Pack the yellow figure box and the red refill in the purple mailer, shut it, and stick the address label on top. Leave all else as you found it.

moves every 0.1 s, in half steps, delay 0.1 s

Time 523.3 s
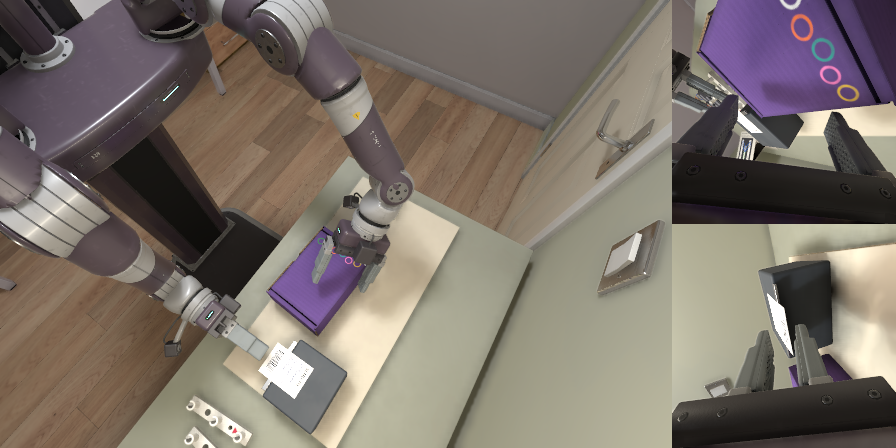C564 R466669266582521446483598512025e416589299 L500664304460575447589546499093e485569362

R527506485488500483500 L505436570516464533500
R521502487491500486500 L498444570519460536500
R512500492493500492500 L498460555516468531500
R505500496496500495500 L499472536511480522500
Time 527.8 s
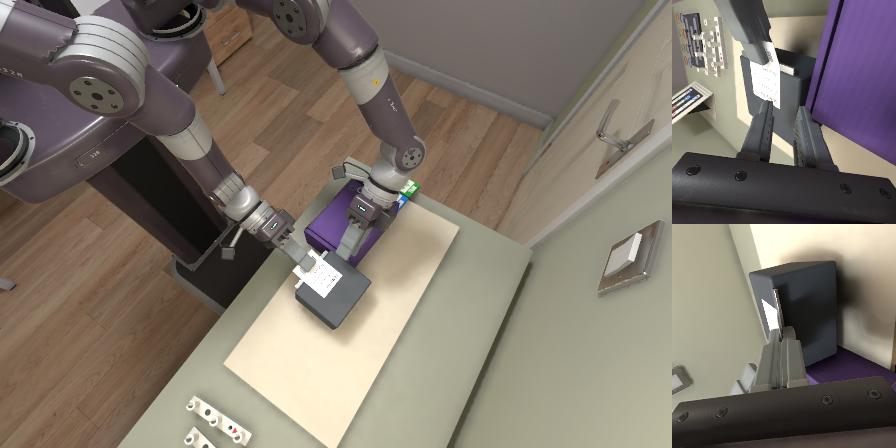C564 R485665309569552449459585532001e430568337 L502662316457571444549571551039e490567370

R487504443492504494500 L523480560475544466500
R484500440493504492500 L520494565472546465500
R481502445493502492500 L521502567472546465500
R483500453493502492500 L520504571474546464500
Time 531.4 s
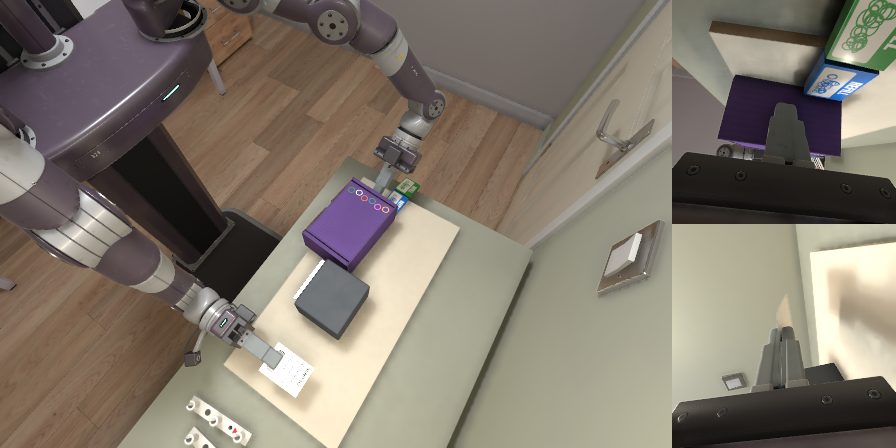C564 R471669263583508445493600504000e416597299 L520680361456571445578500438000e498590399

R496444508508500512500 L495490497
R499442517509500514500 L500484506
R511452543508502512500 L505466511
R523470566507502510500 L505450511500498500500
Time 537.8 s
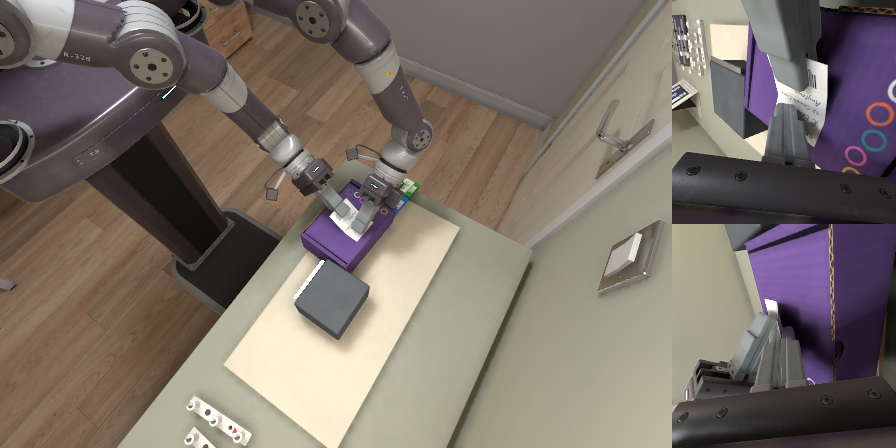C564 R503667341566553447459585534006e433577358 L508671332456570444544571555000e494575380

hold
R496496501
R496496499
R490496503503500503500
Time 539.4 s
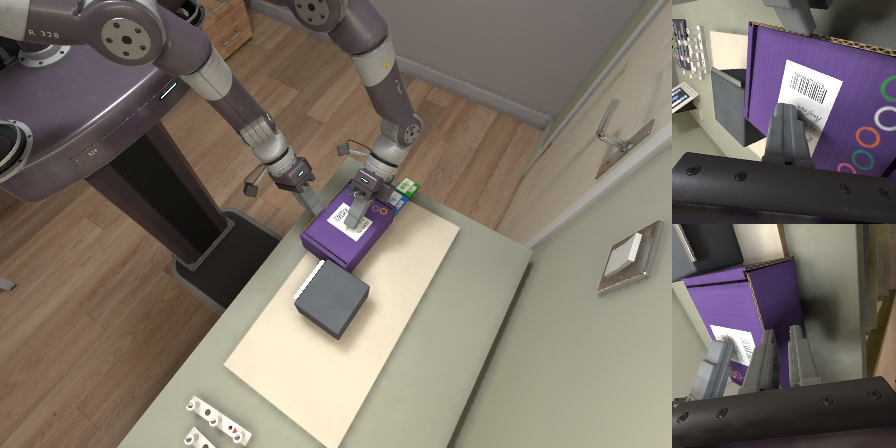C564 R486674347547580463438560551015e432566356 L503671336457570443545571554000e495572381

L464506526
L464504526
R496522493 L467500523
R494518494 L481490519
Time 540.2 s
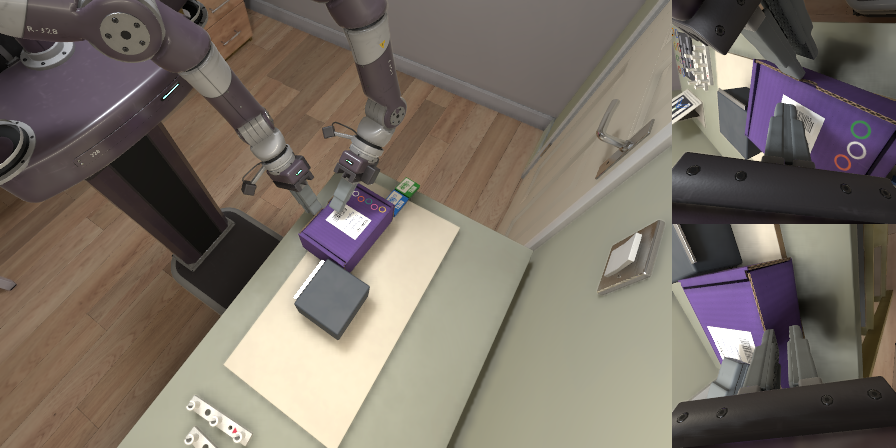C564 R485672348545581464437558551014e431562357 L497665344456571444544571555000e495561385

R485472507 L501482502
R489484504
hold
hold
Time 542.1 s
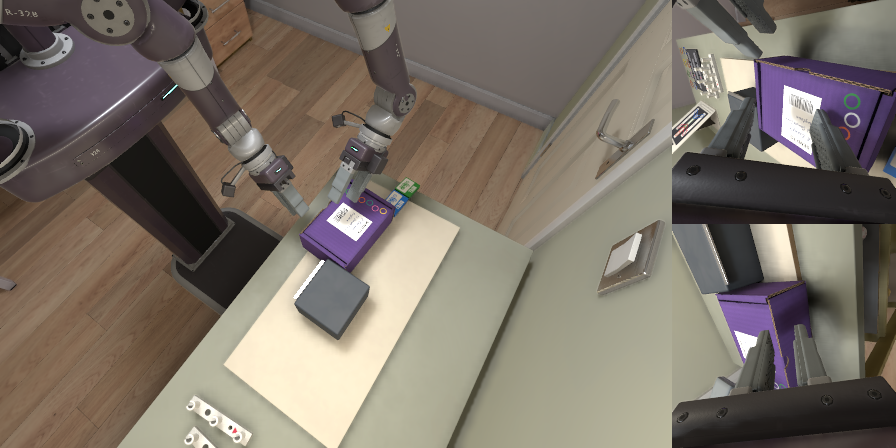C564 R477667341555571457444570544024e428559358 L501661347456571444560569541060e495559387

R462494411467496454500 L530488522474544464500
R480504410464496452500 L529494518472546465500
R500514412465496454500 L526500517472546465500
R518518423471496459500 L523502514472546463500
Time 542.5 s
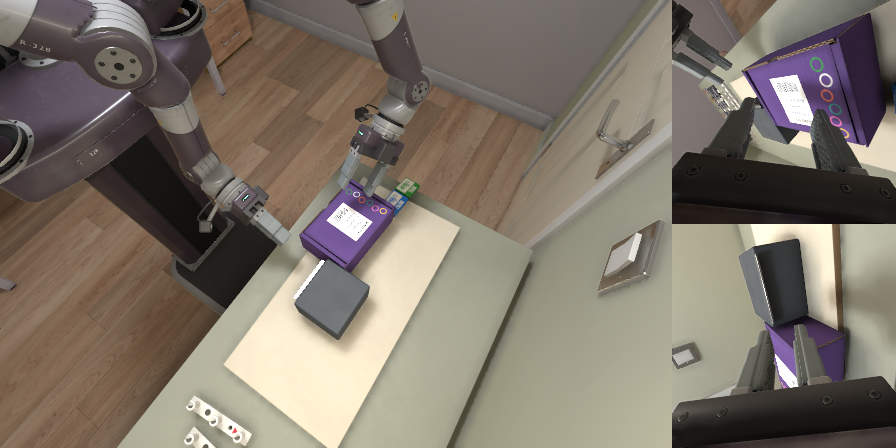C564 R471667322575538445469592523024e425573354 L507660352456571445584555503060e496560391

R528516435475496466500 L523500514472546463500
R529510451482498476500 L522500516472546465500
R529506464487500485500 L522504516472544465500
R528504475491500490500 L525516520473542467500
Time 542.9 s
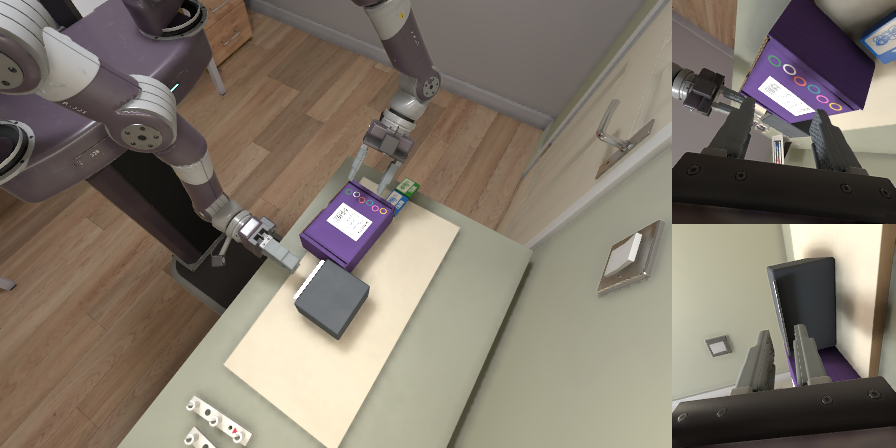C564 R478670310581513443490599508024e426593343 L513660355456571445589527464060e497563394

R527502479493500492500 L529530527476538470500
R524502482496500493500e501514489 L529548527483526478500e512566517
R520502483496500495500 L524562522489516485500
R515500487496500495500 L512566513495508491500
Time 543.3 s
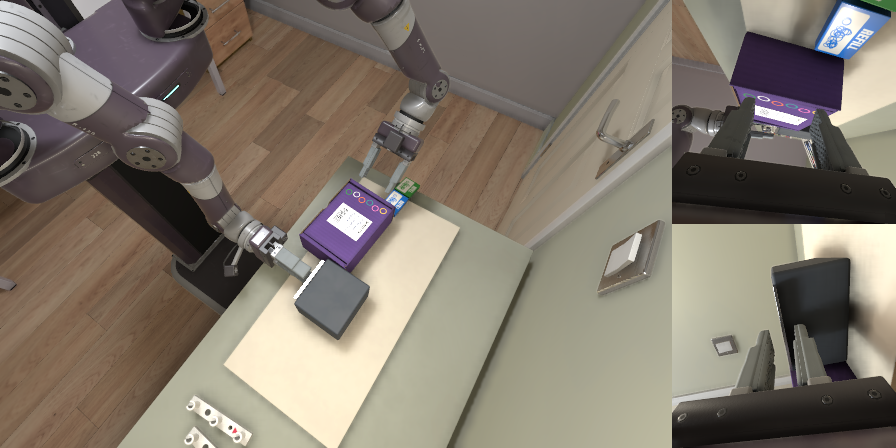C564 R484671305582505442496600503024e427600338 L520671361456570444580502440060e500578399

R506498492 L503558503499504496500
R499500496 L496544499
L495528497
L497514497
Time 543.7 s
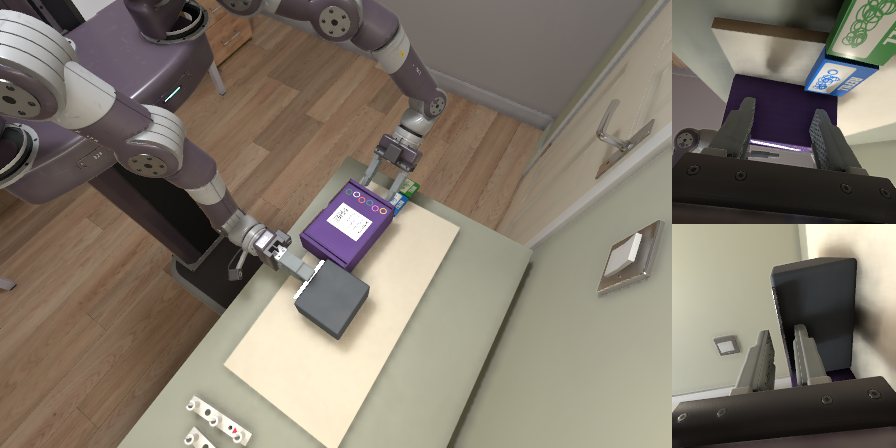C564 R485671305582503443497600502024e427601337 L521680362456570444578500438060e499588399

hold
hold
hold
R497500497500500500476
hold
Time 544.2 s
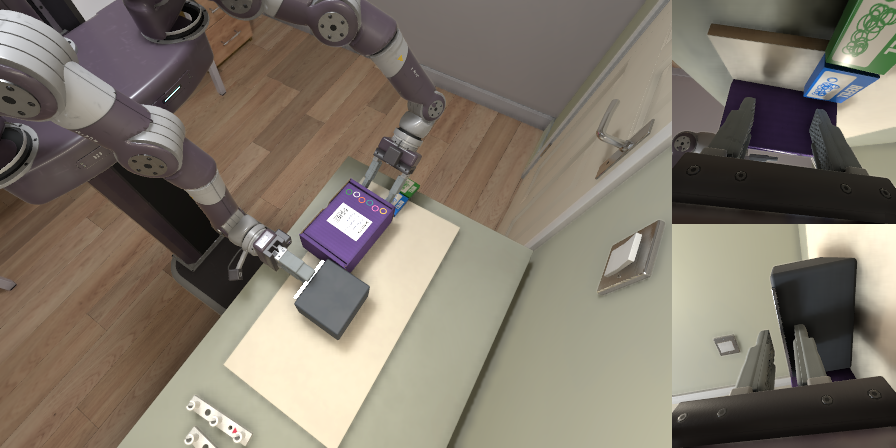C564 R485671305582503443497600502024e427601337 L521681361456570444579500438060e498590399

hold
hold
R499498498
hold
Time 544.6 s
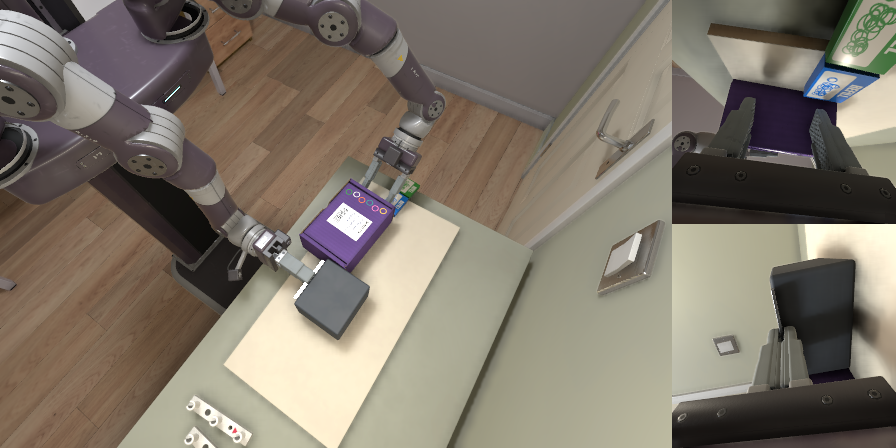C564 R485671305582504443497600502003e427601337 L520681361456571444579500438060e498590399

hold
R501498496
R501498489
R499498482
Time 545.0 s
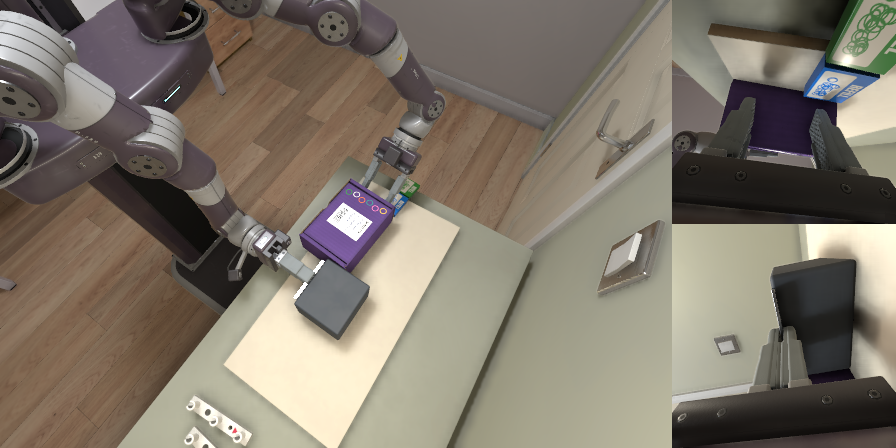C564 R485671304582503443498600501003e427602336 L520681362456570444579500438060e498591399

R494496468
R491496457
R487498450
R483498451
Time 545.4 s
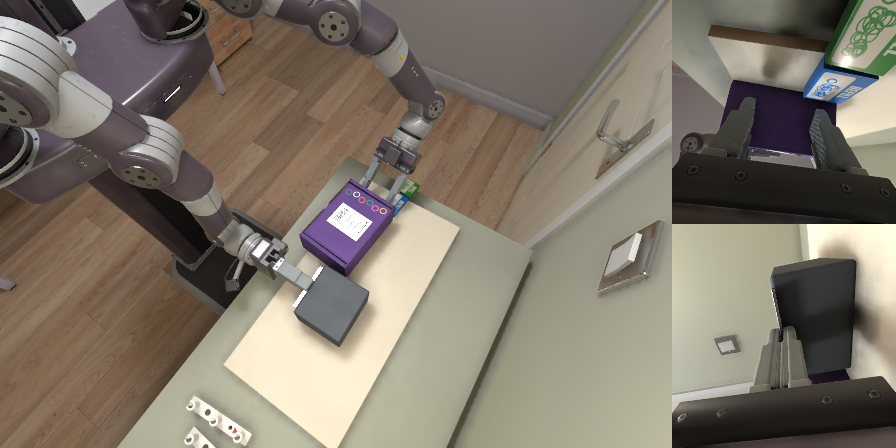C564 R484671298584503446498600501003e426602330 L521681361456570444579500438060e498590399

R481498451
R480498450503510501500
R480498450
R480498450
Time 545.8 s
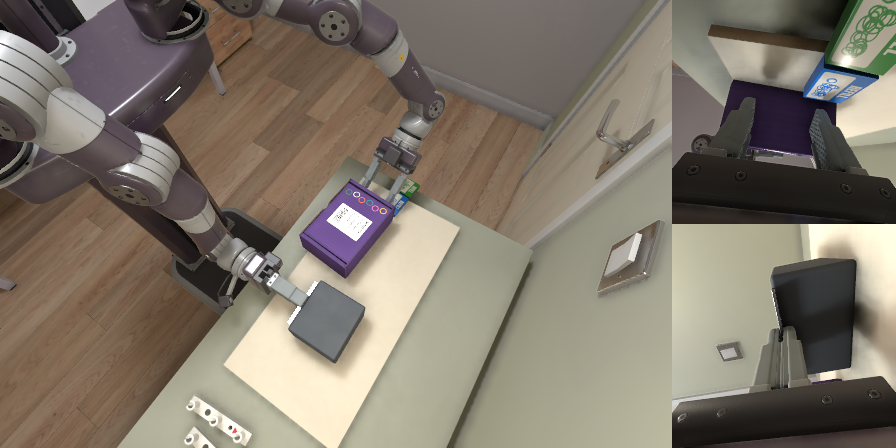C564 R482671291585502447498600501003e426601324 L521681361456570444579500438060e498590399

R483498451
R483498451
R481498452
R480498450
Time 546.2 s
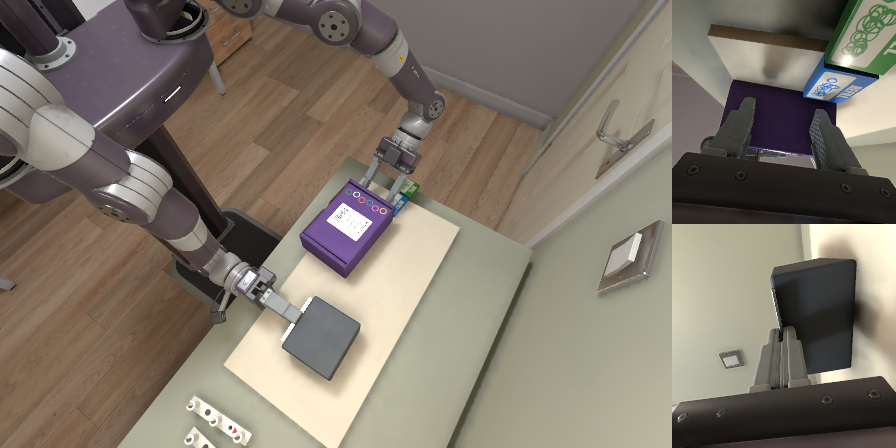C564 R479671282585502447498600501003e424601314 L521681361456570444579500438060e498590399

R480498450503508501500
R482498449
R483498451
R482498449
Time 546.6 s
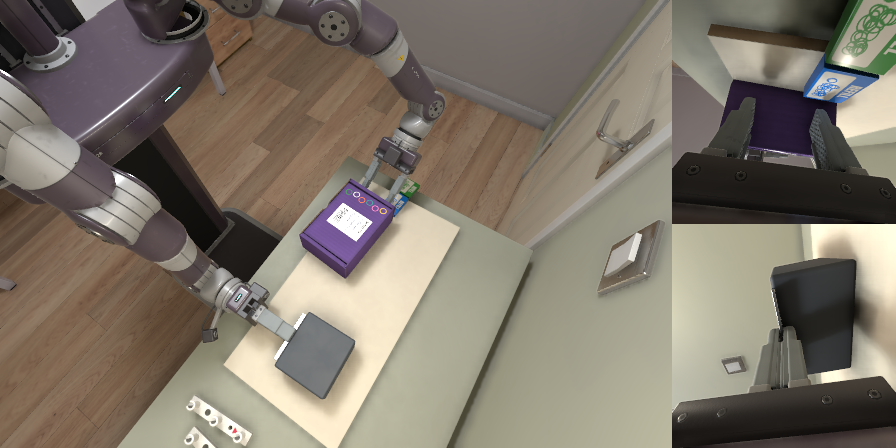C564 R477671274585502447498600501003e421601308 L521681361456570444579500438060e498590399

R483498451
R483498451
R483498459
R486498469
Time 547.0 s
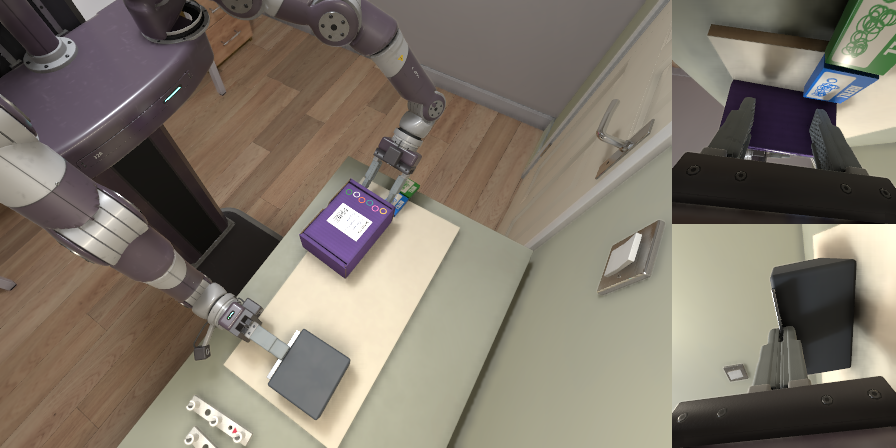C564 R474671266585502447498600501003e418601301 L521681361456570444579500438060e498590399

R491498478
hold
hold
R495498489503508501521
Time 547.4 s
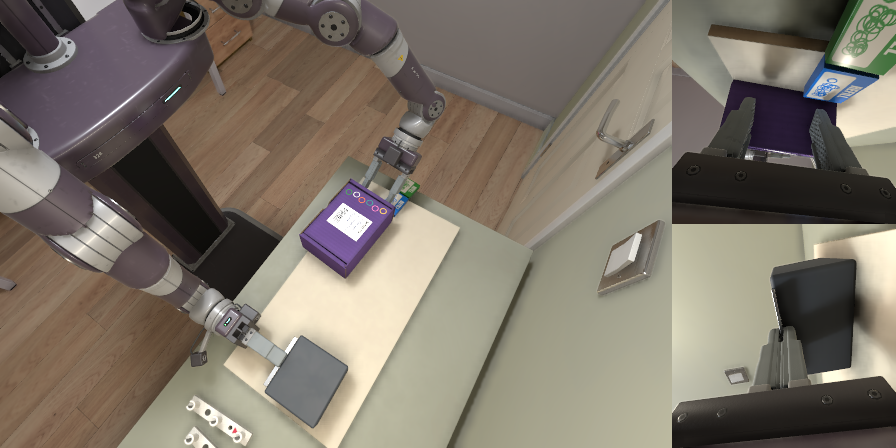C564 R473671264585502447498600501003e417602299 L521681361456570444579500438060e498590399

hold
hold
hold
R499494498
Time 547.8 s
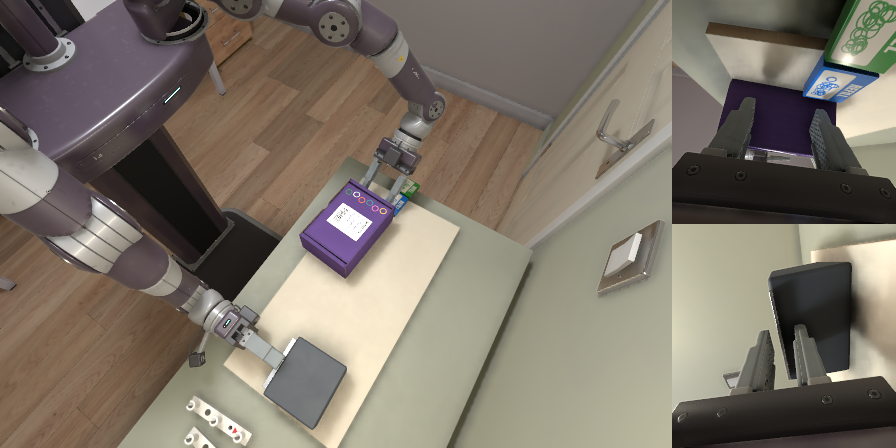C564 R473671263583504445496600502024e417601299 L520681361456571444579500438060e498590399

R494496502 L497498499
R486496509 L494498494
R472498517 L488498489
R461494523503498501500 L485498484
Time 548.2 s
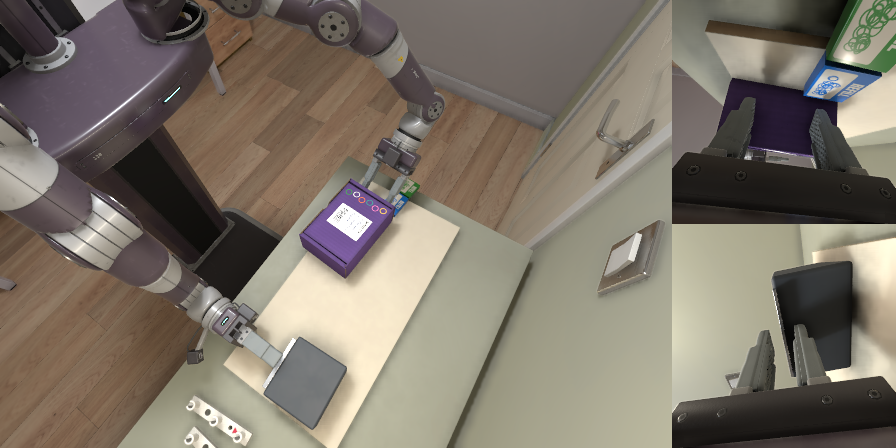C564 R471671264583504444497600502024e418600299 L520681360456571444579500438060e498590399

R455480518505494511500 L482496476499498498500
R453464510510490520500 L478496469
R452446500515484529500 L474496462500498500500
R450432494520478538500 L472498458
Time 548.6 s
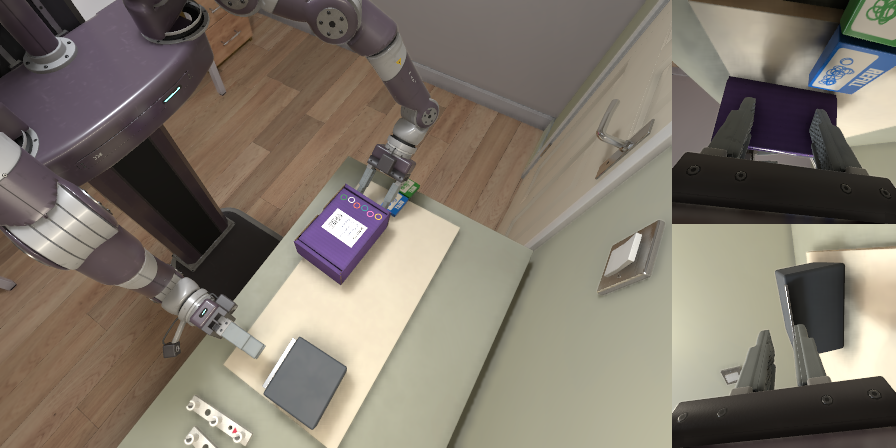C564 R462666267584516449486599507024e415591297 L516681355457571444579500439060e498587396

R451426490521476542500 L474498458500498500500
R451428492520476538500 L473498460
R461444495515480529500 L475496460499498498500
R472462498511486522500 L475498460499496498500
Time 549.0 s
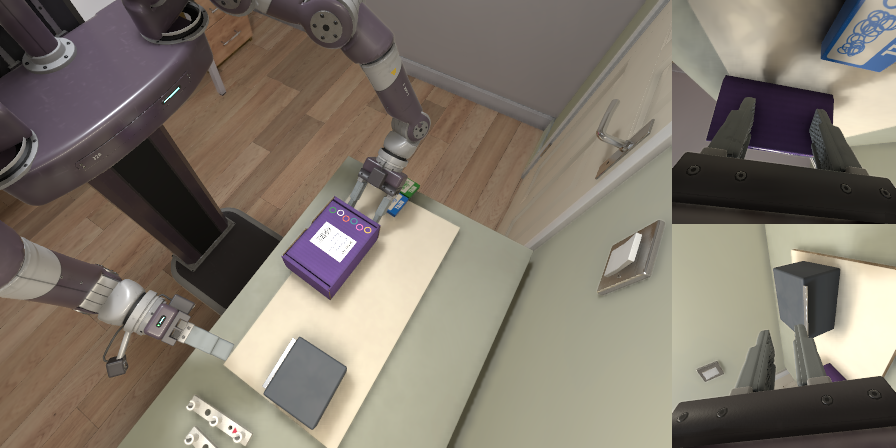C564 R452651265582546467457589516024e404559286 L511681346458571443580500440060e497584390

R487480498 L475498460
L475498460500498500500
L475498460500498500500
L476498462
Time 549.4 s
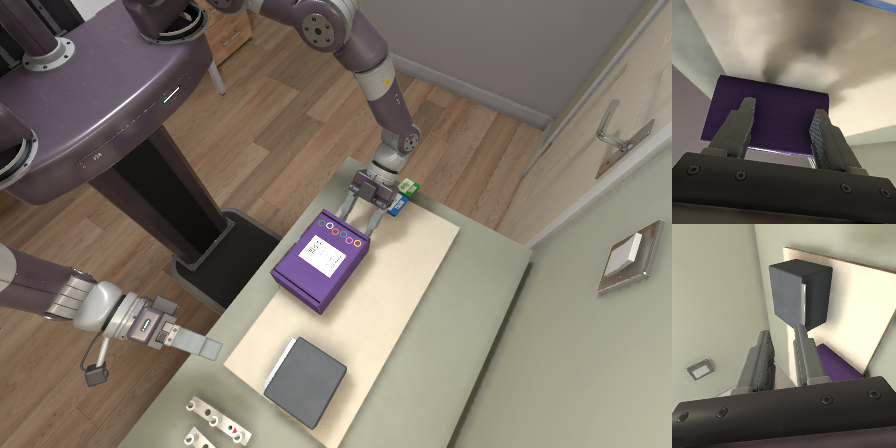C564 R450648265580553472450585517024e400549285 L506681337459571443581500442060e495581383

L480496469500498500500
L488496481
L508496506503500497500
R498498501501500502500 L532496530508502493500
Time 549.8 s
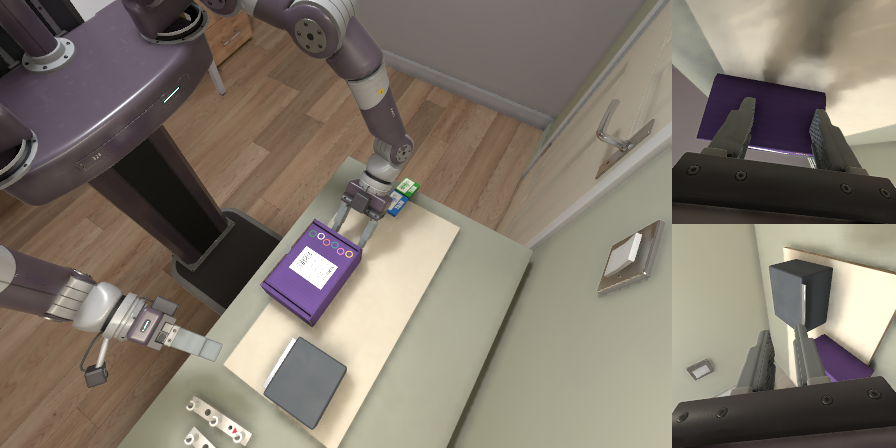C564 R449648265580552472451585517024e400549285 L503681331459571443582500442060e493580378

L554494552512502490500
R499498503500500500500 L567494567515504489500
L576494575517504486500
L578494576519504486500
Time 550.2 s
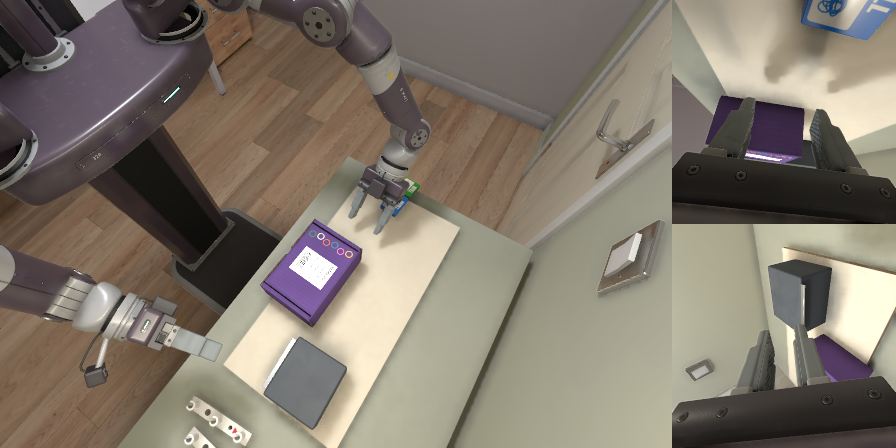C564 R449648265580553472450585518024e400548285 L515680343464579451580500441060e496579383

L573494574519504486500
L567492567517504486500
L549494552514502490500
L532496534510502493500
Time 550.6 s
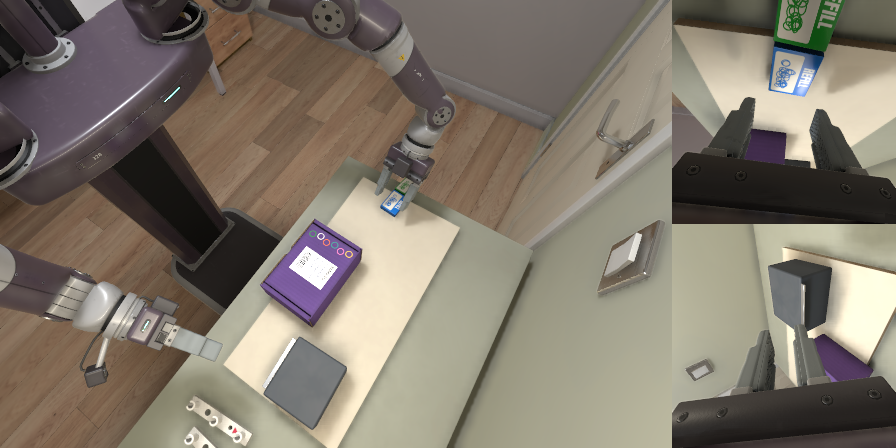C564 R449648265580553472450585518024e400548285 L530679358470587461579499438060e498581391

L515498516
L504498505502500499500
hold
hold
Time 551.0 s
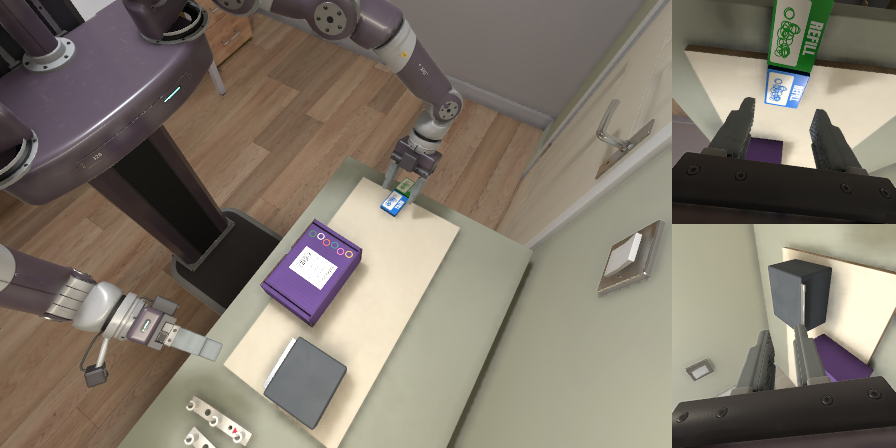C564 R449648265580553472450585518024e400548285 L534679361472589464578500438060e498582392

L494506500500500500497
L493514498
L491526497
L490532495
L490532495
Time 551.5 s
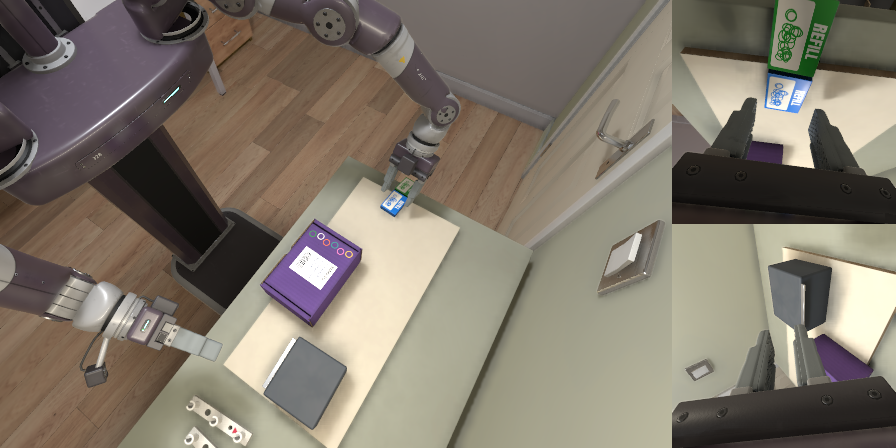C564 R449648265580553472450585518024e400548285 L532683360472589464578500438057e497587392

L492528496
L495520497
L495512497
hold
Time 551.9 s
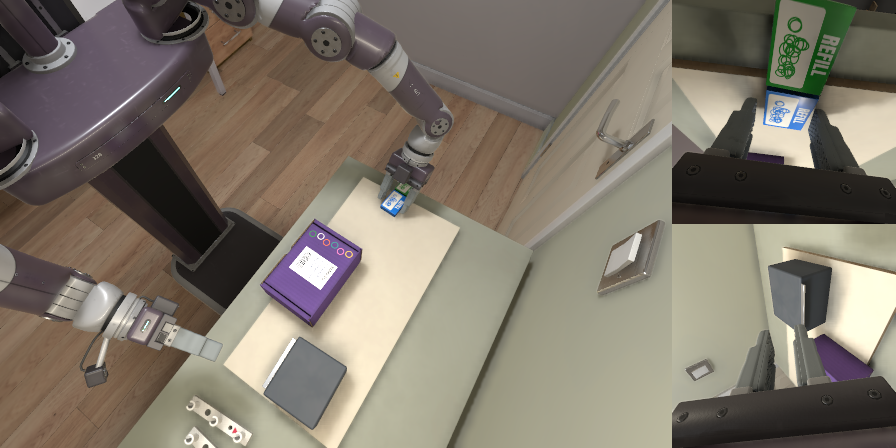C564 R449648265580553472450585518024e400548285 L531689359471589464578500438057e496592391

L498500501
hold
hold
hold
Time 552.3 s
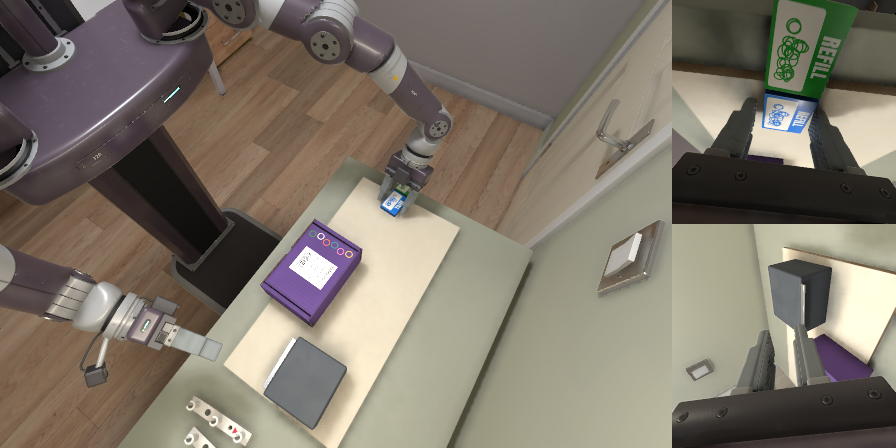C564 R449648265580553472450585518024e400548285 L531690359472589464578500438057e496593391

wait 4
L499498503500502500497
L499498503500502500496
hold
L496498501500500500497
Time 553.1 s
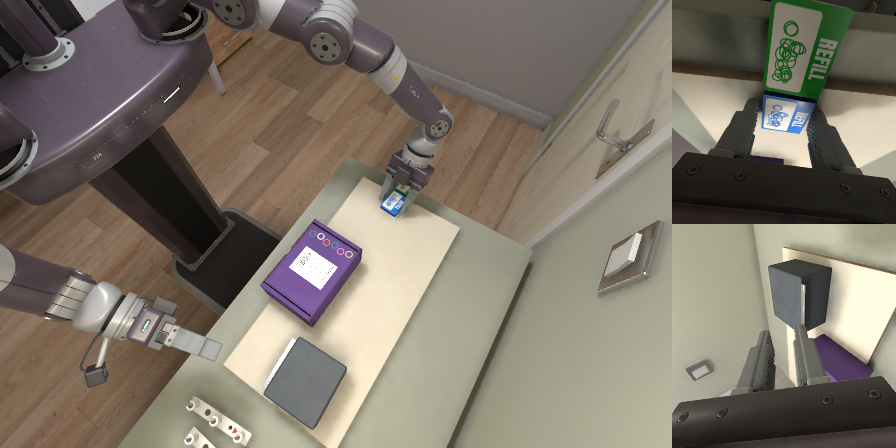C564 R449648265580553472450585518024e400548285 L532690359471589465578500437053e496594392

hold
L498498501500500500497
hold
L498498501499500498497
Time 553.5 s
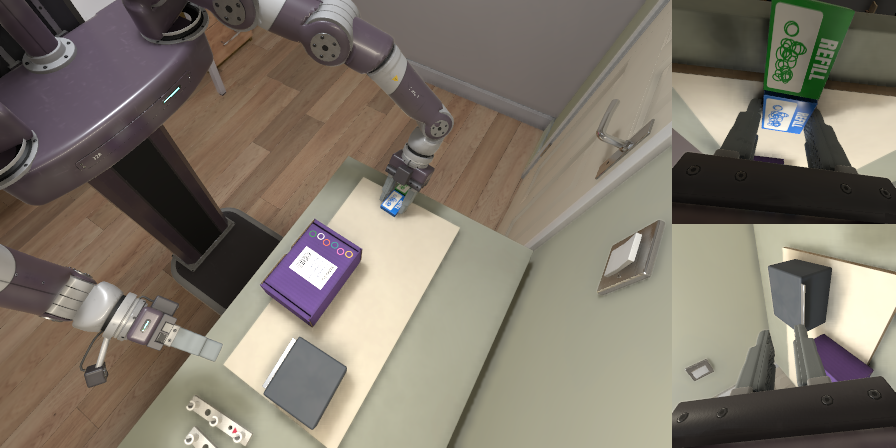C564 R449648265580553472450585518024e400548285 L532690359471589465578500437047e496594392

hold
hold
L496496499
L492492496
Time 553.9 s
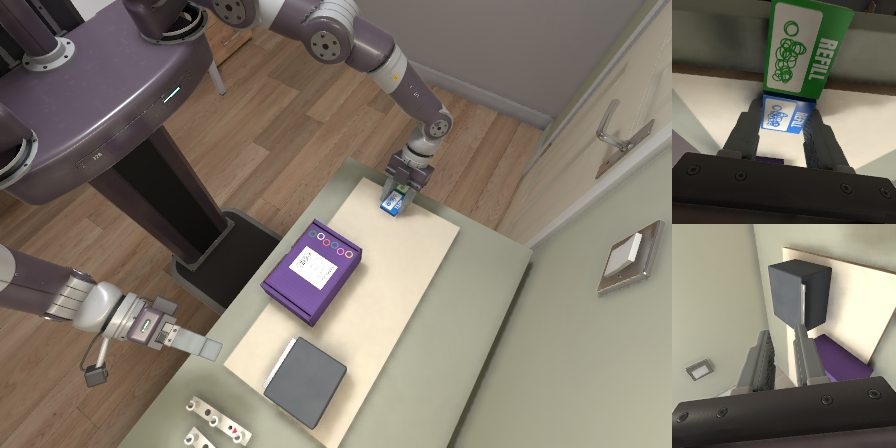C564 R449648265580553472450585518024e400548285 L531689359472589464578500437044e496593391

L488488489500498500500
L483484480
L476482470500496500500
L471484459500494500500
